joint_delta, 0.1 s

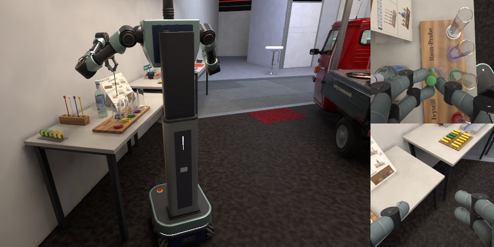R joints 31 24 126 34 -102 98, 580 -260 1297, 75 18 -64, 23 -97 0, 57, tips 0 -38 145, 12 37 146, -12 36 146. L joints 18 53 120 68 -105 85, 472 347 1187, 27 -18 -95, -57 -82 -1, 3, tips 0 12 145, 12 -13 147, -12 -4 145. Torso joints 867. Base. Camera -1316 328 1430, 89 -27 -38, -30 -95 -2

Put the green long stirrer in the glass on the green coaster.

R500500500500500500501t500500500i500500500m500500500 L497544573586499512497t500496499i500505498m500500500
